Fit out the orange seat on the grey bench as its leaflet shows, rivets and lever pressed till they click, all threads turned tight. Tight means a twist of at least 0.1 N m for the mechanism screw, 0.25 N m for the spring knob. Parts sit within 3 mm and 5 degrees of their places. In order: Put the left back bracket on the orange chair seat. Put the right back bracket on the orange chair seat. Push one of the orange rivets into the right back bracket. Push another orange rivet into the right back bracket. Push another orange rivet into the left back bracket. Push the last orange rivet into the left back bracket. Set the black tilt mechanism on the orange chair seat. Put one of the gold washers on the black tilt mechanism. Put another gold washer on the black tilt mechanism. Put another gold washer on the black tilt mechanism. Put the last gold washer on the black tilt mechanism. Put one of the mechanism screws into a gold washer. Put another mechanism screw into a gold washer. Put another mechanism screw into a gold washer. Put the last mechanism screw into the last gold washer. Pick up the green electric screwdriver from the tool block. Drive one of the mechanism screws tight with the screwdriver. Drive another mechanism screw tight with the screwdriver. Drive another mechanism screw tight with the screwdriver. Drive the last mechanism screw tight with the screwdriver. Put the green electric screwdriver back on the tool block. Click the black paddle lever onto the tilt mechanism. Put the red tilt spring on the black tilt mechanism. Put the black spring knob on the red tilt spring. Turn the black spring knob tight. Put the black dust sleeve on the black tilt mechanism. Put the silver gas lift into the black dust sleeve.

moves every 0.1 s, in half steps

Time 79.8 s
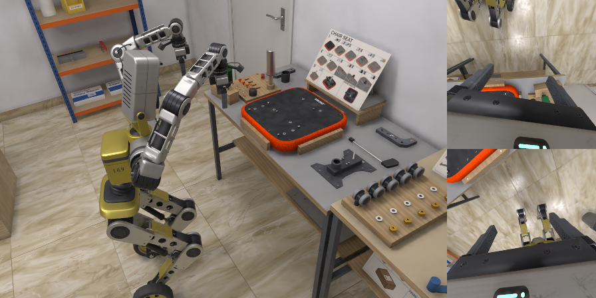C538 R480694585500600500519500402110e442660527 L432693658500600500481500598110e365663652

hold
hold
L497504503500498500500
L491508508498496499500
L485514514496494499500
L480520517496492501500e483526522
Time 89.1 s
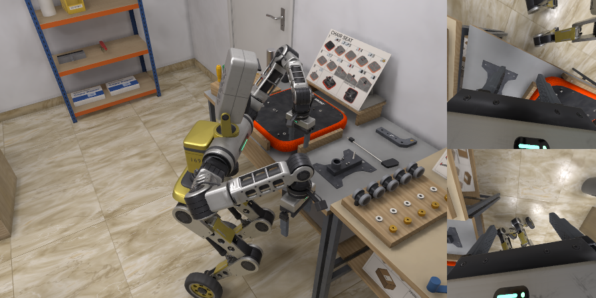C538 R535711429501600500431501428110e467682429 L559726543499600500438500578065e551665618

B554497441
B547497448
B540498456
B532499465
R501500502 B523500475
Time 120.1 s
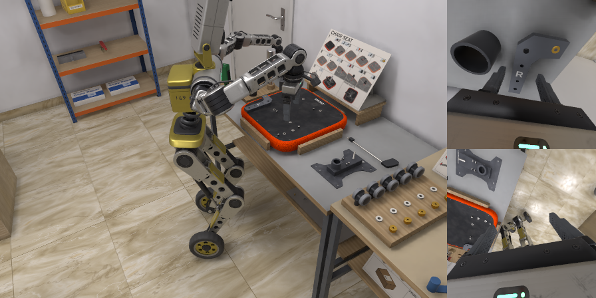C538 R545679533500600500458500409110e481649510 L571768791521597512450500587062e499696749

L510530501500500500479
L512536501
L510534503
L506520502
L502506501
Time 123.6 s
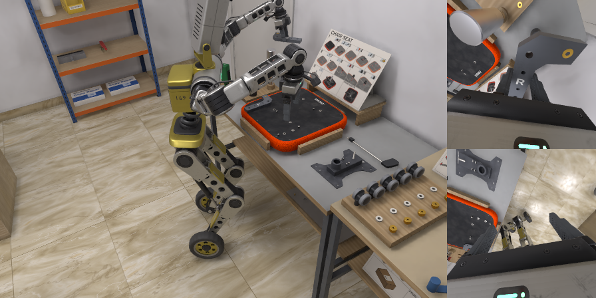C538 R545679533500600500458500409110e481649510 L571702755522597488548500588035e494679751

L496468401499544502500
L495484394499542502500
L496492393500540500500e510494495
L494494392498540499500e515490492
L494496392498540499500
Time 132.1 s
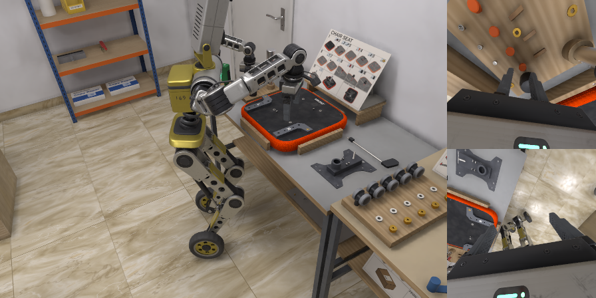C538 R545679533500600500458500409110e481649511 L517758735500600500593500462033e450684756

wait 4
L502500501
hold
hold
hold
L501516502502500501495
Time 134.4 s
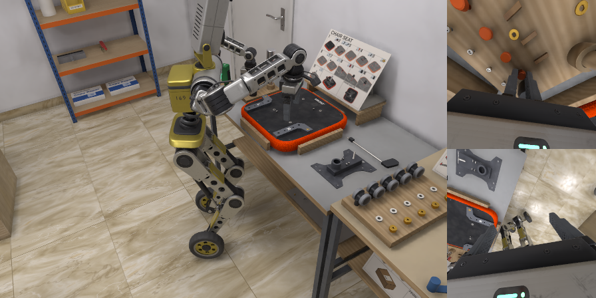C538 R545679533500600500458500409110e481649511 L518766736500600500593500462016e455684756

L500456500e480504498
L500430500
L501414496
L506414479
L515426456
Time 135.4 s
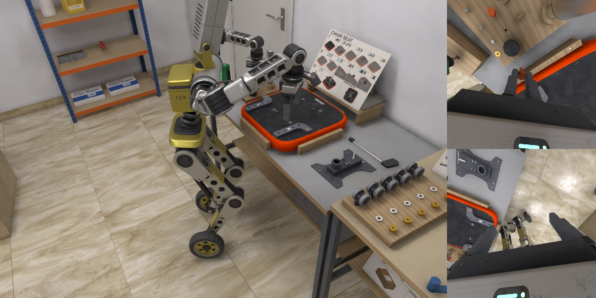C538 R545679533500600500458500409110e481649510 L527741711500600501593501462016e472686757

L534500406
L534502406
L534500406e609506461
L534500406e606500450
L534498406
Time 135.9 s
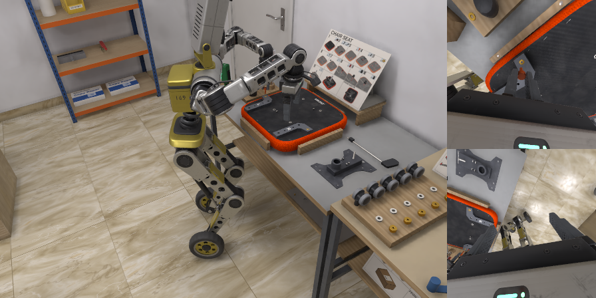C538 R545679533500600500458500409110e481649510 L536741685500600501593501462016e502689748

L532500405
L532500405
L534500406
L534500406
L534500406e562494416
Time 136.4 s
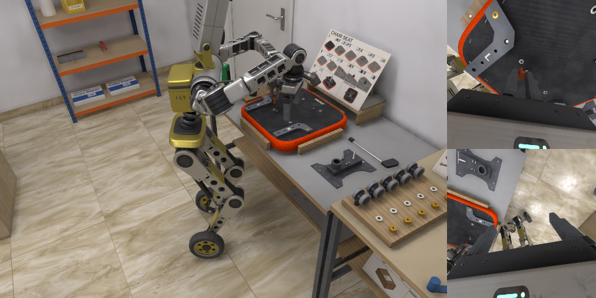C538 R545679533500600500458500409110e481649510 L545741658499600501593501462016e526690727

L534498406
L534498406
L532500405
L532500405
L534500406
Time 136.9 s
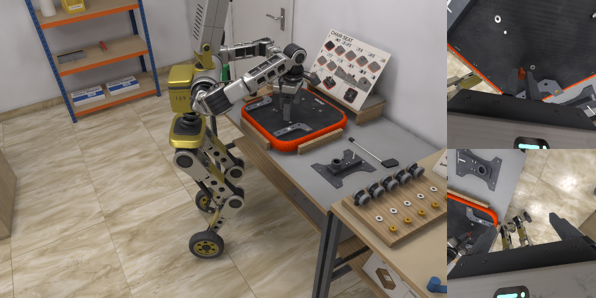C538 R545679533500600500458500409110e481650511 L554741632499600501593501462016e538690702

L533500408
L532502413
L523512436
L515520465499500498500
L508516488
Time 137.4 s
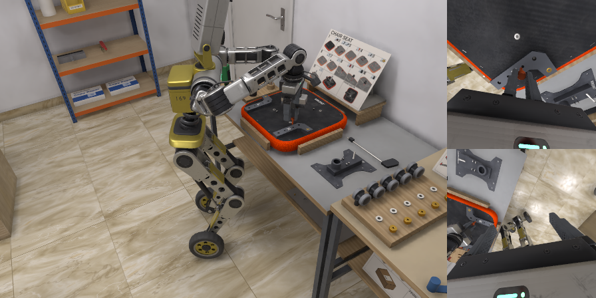C538 R545679533500600500458500409110e481650511 L561744613500600500593500462016e541691682

hold
hold
L500500500
hold
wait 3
L500510500e499498502
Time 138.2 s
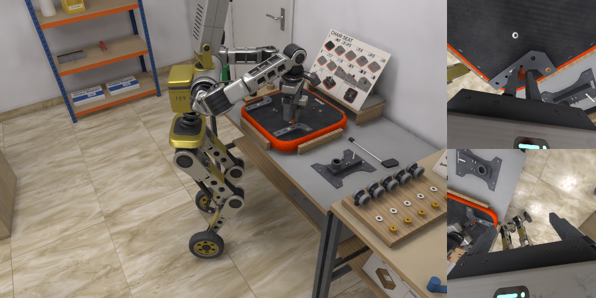C538 R545679533500600500458500409110e481650511 L562744612500600500593500462016e541691681

L500520500500498500500
L499524502
L500524500
L500524500
L500522500
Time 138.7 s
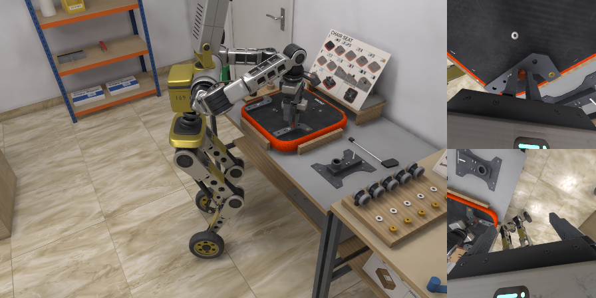C538 R545679533500600500458500409110e481649510 L562751612500600500593500463016e540694681

L500522500
L500522500
L500522500
L500522500
L500524500
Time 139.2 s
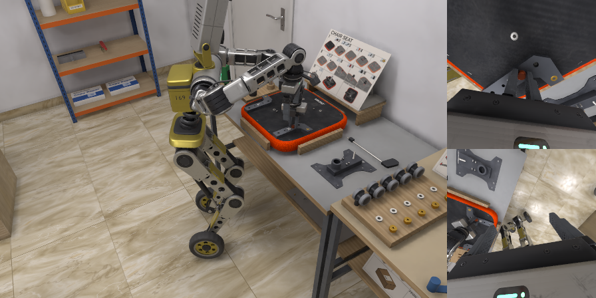C538 R544679533500600500458500409110e481649510 L562754613501600500593499463016e540696681

L500520500
L500508500
L500496500
L500492500
hold
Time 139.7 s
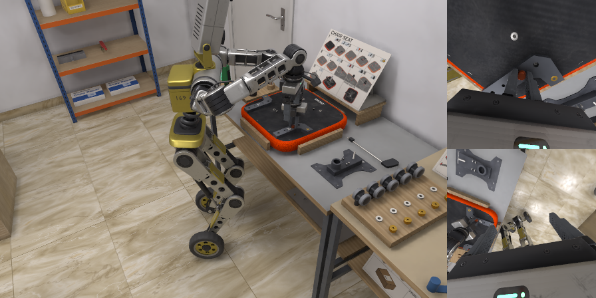C538 R545679533500600500458500409110e481649510 L562754613500600500593500463016e540696681

hold
hold
hold
L501492498500500500514
hold
hold
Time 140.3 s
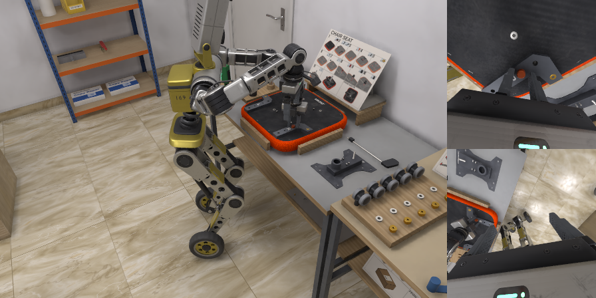C538 R545679533500600500458500409110e481649510 L562753612500600500593500463030e540695681

hold
L499494502
L499480504
L493468517
L480466540
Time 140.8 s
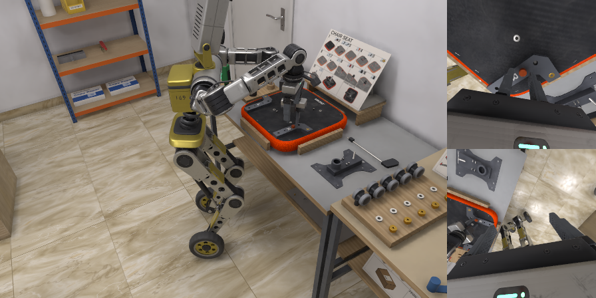C538 R545679533500600500458500409110e481649510 L560748615500600500593500463030e540693683

L469476562e497486568
L464490575e492492579
L463500577e487496582
L464508575
L469512564
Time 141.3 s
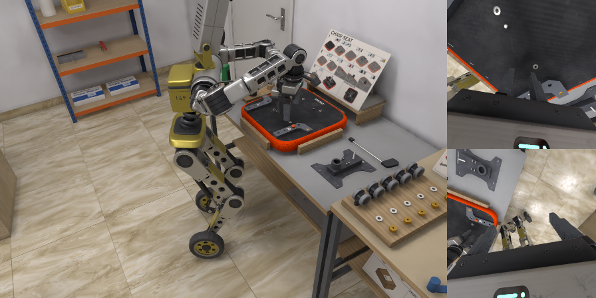C538 R545679533500600500458500409110e481649510 L551746634501600500593499463030e537692704

L476514547
L486512527
hold
hold
L500500500
hold
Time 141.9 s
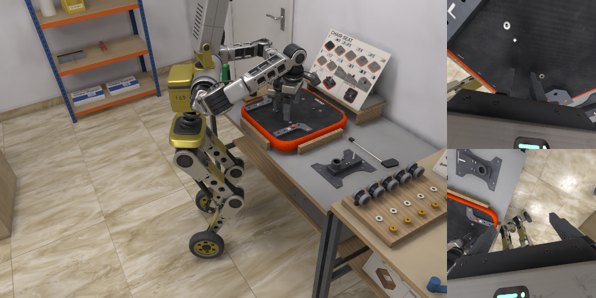C538 R545679533500600500458500409110e481649510 L548748639500600500593500463030e535693710

R500496500 L500494500
R500482500e500482500 L500482500e499480502
R500466500e498464499 L500466500e499462502
R500458500e498456499 L500458500e500456500
R500464500e500462500 L500464500e500462500
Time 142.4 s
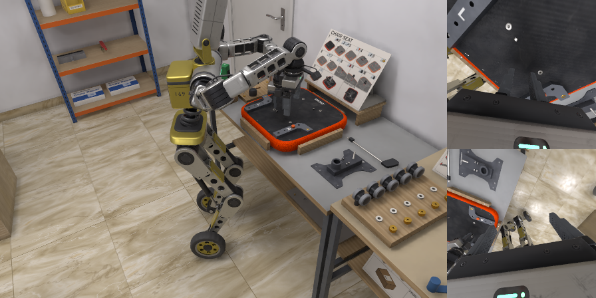C538 R545672533500600500458500409110e481643511 L548741639500600500593500463030e535686711

R500476500e500474500 L500476500e500474500
hold
hold
hold
R500498500
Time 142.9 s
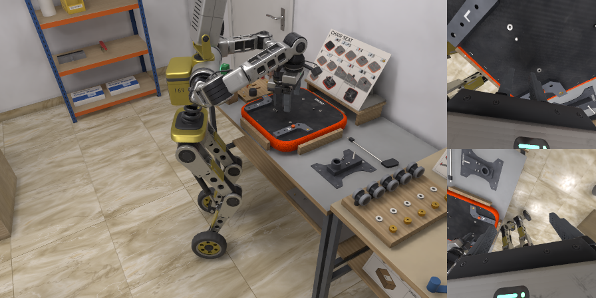C538 R545670533500600500458500409110e481640511 L548739639500600500593500463030e535683711

hold
L498500508
L491504524
L482508547
L474512574
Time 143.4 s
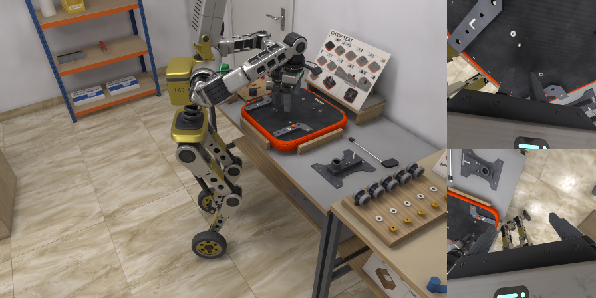C538 R545669533500600500458500409110e481640511 L546739645500600500593500463030e533683716

L467514590
L464514596
L466516596
L466516594
L466514594
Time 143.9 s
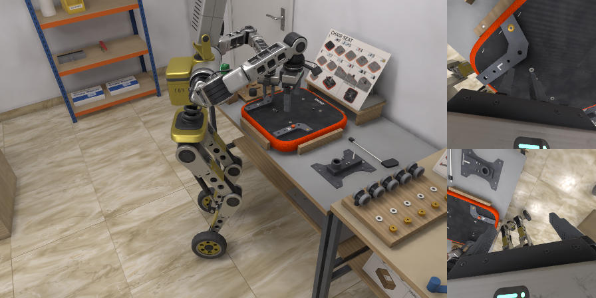C538 R545669533500600500458500409110e481640511 L537743671500600500593500463030e514684739

L464514596
L464516596
L466516596
L466516594
L466514594
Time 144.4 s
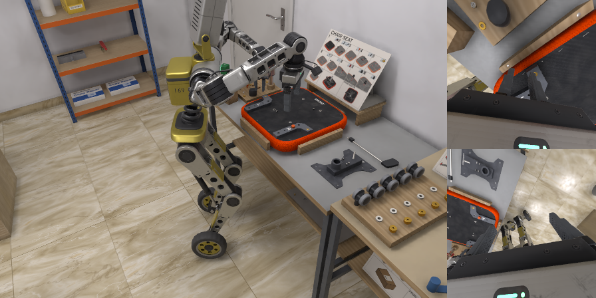C538 R545669533500600500458500409110e481640511 L527748697500600500593500463030e485681755

L466514596
L466516596
L466516596499500502500
L464514596e409482496
L466514596
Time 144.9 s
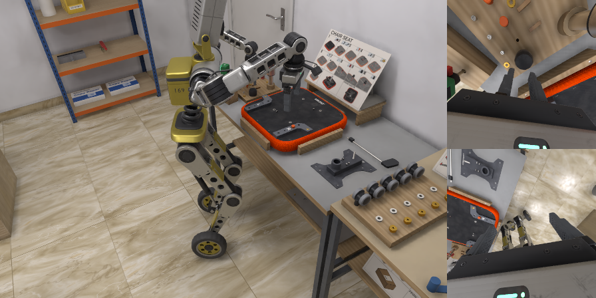C538 R545669533500600500458500409110e481639511 L517752724499600500593500463030e457675757

L466516594
L466516594
L466514596
L466514596e458494488
L466516594
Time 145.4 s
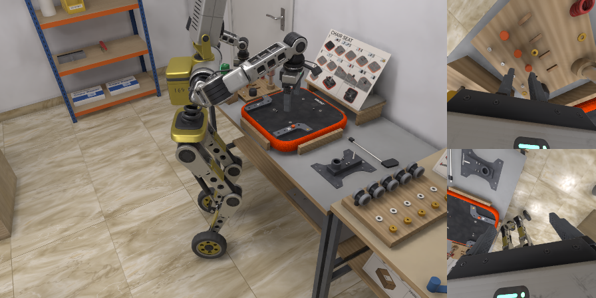C538 R545669533500600500458500409110e481639511 L508756750499600500593500463030e442671753

L469514585
L475510565
L485506544
L494502521
L498500506
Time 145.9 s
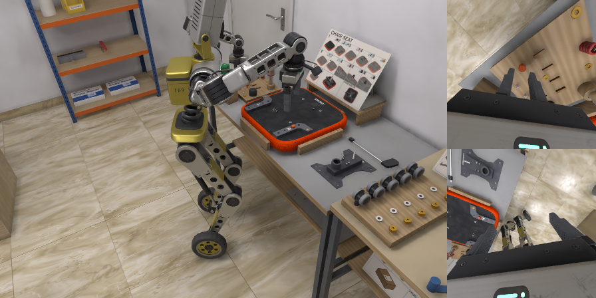C538 R545669533500600500458500409110e481639510 L502758765500600500593500463030e440670752

hold
hold
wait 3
L502516501501500498497
L504532501501500498495
L504536501
